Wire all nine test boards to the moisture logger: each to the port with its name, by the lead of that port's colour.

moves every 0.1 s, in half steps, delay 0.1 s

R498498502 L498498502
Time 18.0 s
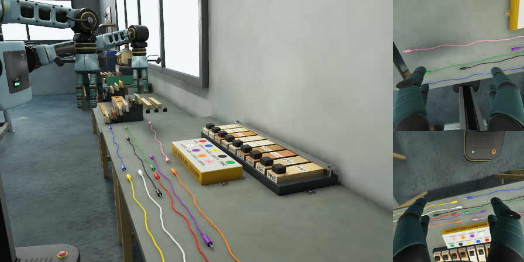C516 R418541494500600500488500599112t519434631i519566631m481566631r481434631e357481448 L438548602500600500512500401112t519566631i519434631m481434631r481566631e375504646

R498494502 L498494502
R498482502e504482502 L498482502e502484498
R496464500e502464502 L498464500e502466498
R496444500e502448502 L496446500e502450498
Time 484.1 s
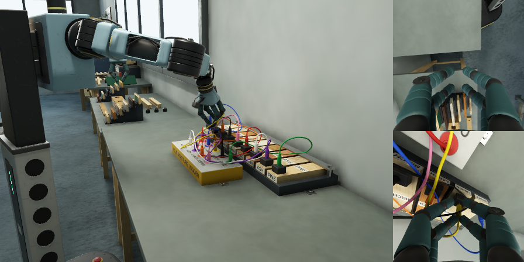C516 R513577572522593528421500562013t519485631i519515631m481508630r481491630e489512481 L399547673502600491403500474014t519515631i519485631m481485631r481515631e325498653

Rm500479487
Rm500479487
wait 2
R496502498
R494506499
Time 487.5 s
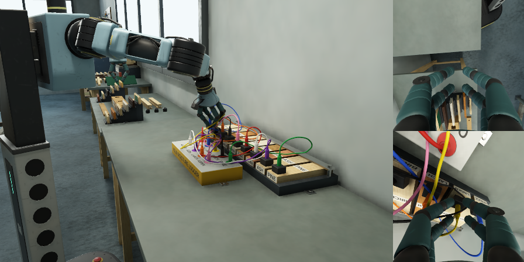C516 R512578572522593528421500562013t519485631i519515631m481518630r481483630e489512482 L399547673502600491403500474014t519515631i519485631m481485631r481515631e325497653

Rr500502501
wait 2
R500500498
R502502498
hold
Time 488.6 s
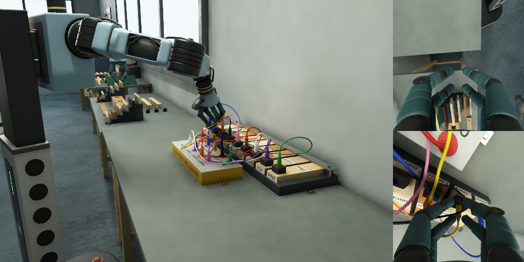C516 R512578572523593528421500562013t519485631i519515631m481512631r481489631e489512482 L399547673502600491403500474014t519515631i519485631m481485631r481515631e325497653

Rm500487494r500514493
Rm500481490r500520489
Rr500522488
Rr500521488
hold
Rm500481490
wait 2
R500502498
R500506498
R500510498
R500514500
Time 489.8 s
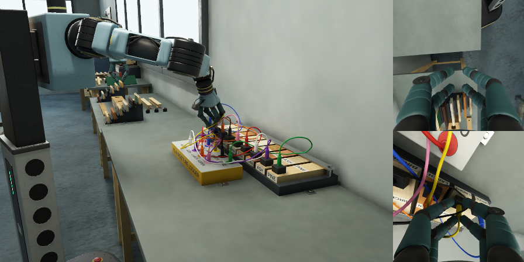C516 R513579572523593528421500562013t519485631i519515631m481509630r481492630e489512482 L399547673502600491403500474014t519515631i519485631m481485631r481515631e325497653

R500518500
R502520498
R502520498
hold
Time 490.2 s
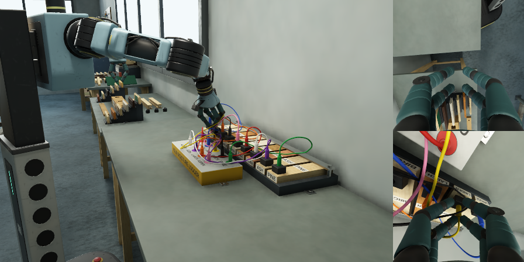C516 R513579572523593529421500562013t519485631i519515631m481509630r481492629e489512482 L399547673502600492403500474014t519515631i519485631m481485631r481515631e325497653

R500512498
R500506496
R498500496
R498494496
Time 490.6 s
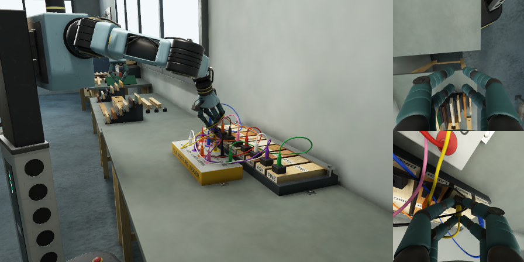C516 R513579572523593529421500562013t519485631i519515631m481509629r481492629e489513482 L399547673502600491403500474014t519515631i519485631m481485631r481515631e326497654

R498492496
R498492496
R498492496
hold
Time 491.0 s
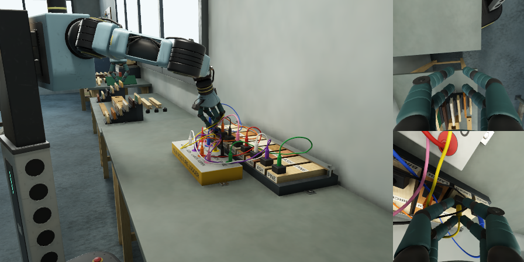C516 R513579572522593528421500562013t519485631i519515631m481510630r481492629e489512482 L399547673502600491403500474014t519515631i519485631m481485631r481515631e325497653

hold
hold
Rt500492500i500508500m500515501r500482502
Rm500518501r500478502
Rt500492501m500520501r500476502
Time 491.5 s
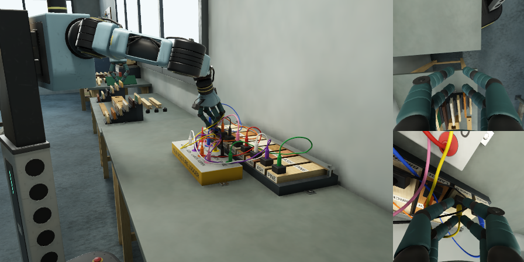C516 R513578572522593528421500562015t519484631i519516631m481510630r481492629e489512481 L399547673502600491403500474014t519515631i519485631m481485631r481515631e325497653

Rt500496500m500509500r500481500
Rm500501500r500487500
Rt500499500m500496500
R500494496t500505499i500494499m500494499r500505499
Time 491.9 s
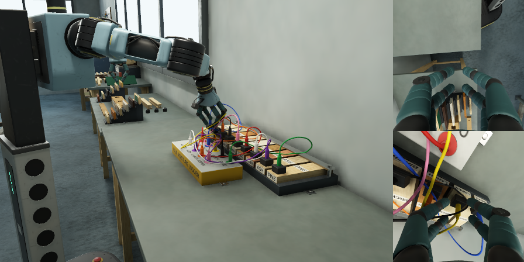C516 R512578572522593528421500562030t519477631i519523631m481527631r481472631e489512482 L399547673502600491403500474014t519515631i519485631m481485631r481515631e325497653

R500482496t500512497i500483495m500483495r500520496
R500458496t500519493i500473489m500474489r500531490
R500432496m500478491r500525491
R498408498500500502500t500490503i500513504m500511504r500490504
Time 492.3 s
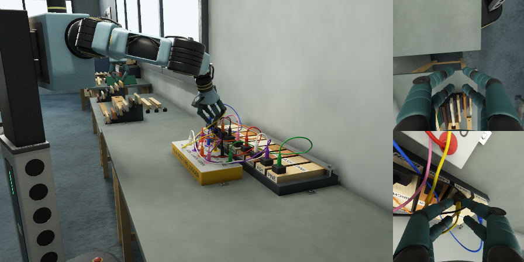C516 R512575572523593528421500562007t519487628i519510627m481512628r481486628e489511481 L399547673502600491403500474014t519515631i519485631m481485631r481515631e325497653

R494390499498500502500r500480507
R472388503493500505500m500517506r500483506e509460515
R437394508489500507500r500492501
R400412515487500511500r500499500
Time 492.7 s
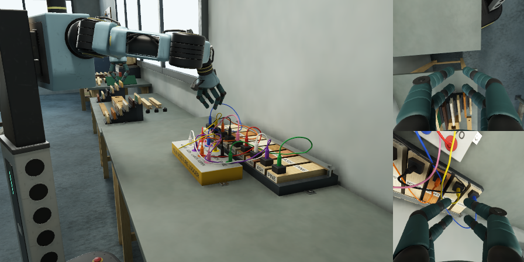C516 R511558572522594527422500562024t519479631i519519630m481520631r481478631e490506480 L399547673502600491403500474014t519515631i519485631m481485631r481515631e325497653

R374434518485500511500
R357456521485500513500
R351472522483500514500i500501500
R349484522483500514500
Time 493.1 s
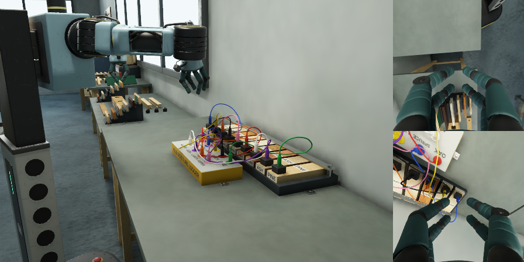C516 R492545575516597520422500562029t519477631i519522631m481523631r481477631e492501488 L399547673502600491403500474014t519515631i519485631m481485631r481515631e325497653

R347490522483498514500e501492597
R345494522483498514500
R345496522483500514500
R351498520485500513500
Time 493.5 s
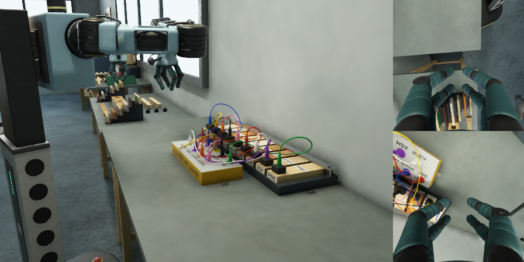C516 R467543579509599510421500562030t519477631i519523631m481523631r481477631e492500504 L399547673502600491403500474014t519515631i519485631m481485631r481515631e325497653

R362498517487500511500
R382500515489500509500
R405500511493500509500
R435500506
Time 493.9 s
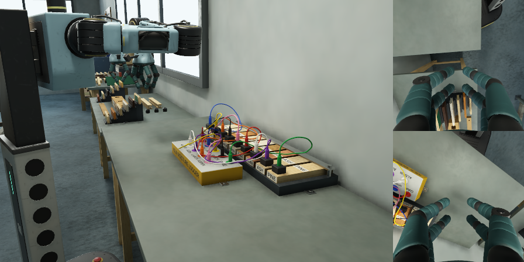C516 R443543582503600502422501562030t519477631i519523631m481523631r481477631e488500522 L399547673502600491403500474014t519515631i519485631m481485631r481515631e325497653

R464500501
R486500499500500502500
hold
hold
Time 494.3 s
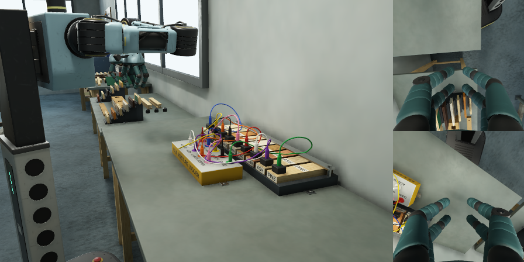C516 R435543584500600500422500562030t519477631i519523631m481523631r481477631e486501528 L399547673502600491403500474014t519515631i519485631m481485631r481515631e325497653

hold
hold
R500498496
hold
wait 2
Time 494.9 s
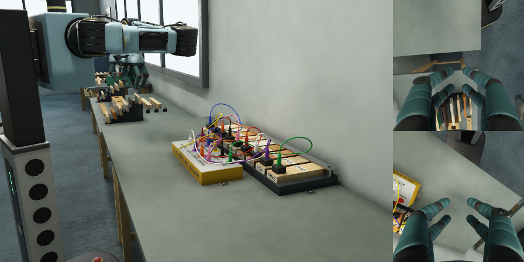C516 R435543584500600500422500562030t519477631i519523631m481523631r481477631e486501528 L399547673502600491403500474014t519515631i519485631m481485631r481515631e325497653

hold
hold
hold
hold
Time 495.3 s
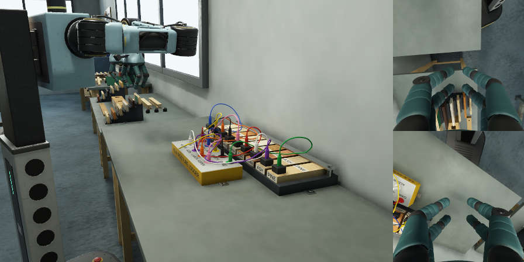C516 R435543584500600500422500562030t519477631i519523631m481523631r481477631e486501528 L399547673502600491403500474014t519515631i519485631m481485631r481515631e325497653

hold
hold
hold
hold
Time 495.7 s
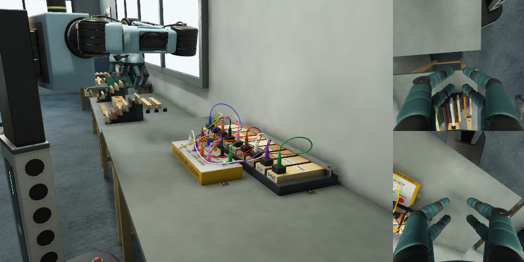C516 R435543584500600500422500562030t519477631i519523631m481523631r481477631e486501528 L399547673502600491403500474014t519515631i519485631m481485631r481515631e325497653

done
